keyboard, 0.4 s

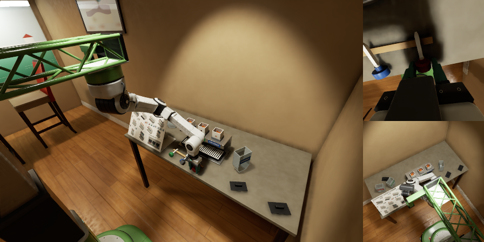R 18 868 715, 0 100 0, 75 0 -66, 43. Base. Camera 890, -4 55 83, 100 8 0

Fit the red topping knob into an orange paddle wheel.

> r4 x17
